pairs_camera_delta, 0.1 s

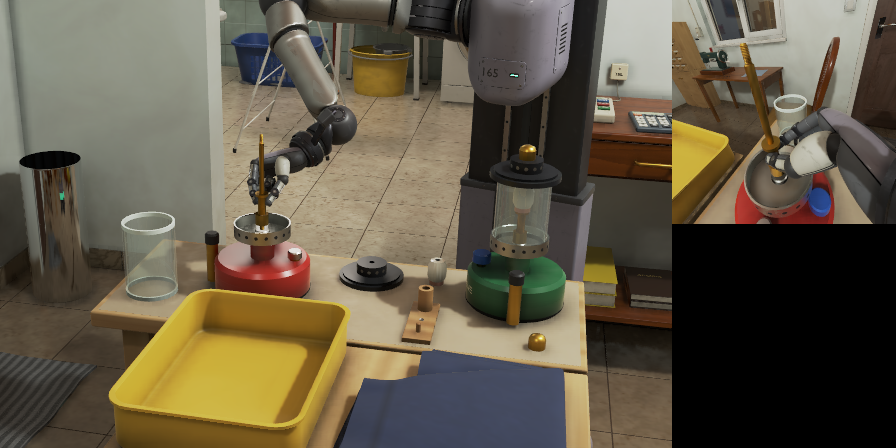R -122 -41 1607, -15 83 -54, -98 -8 15, 2, tips 12 28 104, 13 48 105, 5 38 53, -8 36 47. Base. Camera 720, 2 -93 -37

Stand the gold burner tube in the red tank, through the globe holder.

position x=+0 y=+6 z=+3 rotation rx=+0.0 ry=+0.1 rz=+0.0 grip=-2 thumb thumb_x=+2 thumb_y=+16 thumb_z=-6 index index_x=+3 index_y=-16 index_z=-6 middle middle_x=+0 middle_y=+0 middle_z=+0 ring ring_x=+0 ring_y=+0 ring_z=+0 | base forward=+0 left=+0 turn_left=+0.0
